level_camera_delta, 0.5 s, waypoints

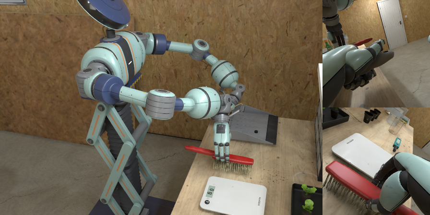R 194 837 1005, 9 99 -6, -27 -3 -96, 30, tips 15 22 124, 21 67 125, 5 66 125, -11 64 121. L 189 897 1325, -51 82 -25, 34 46 82, 0, tips 67 -96 78, 22 -43 78, 5 -41 72, -12 -43 67. Camera 1808, -4 51 86, 100 8 0

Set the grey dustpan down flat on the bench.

R503503500501497500485t505546480i499471488m500489495r500495499 L500504500500501498500t498500502i500501495m501499495r500499496
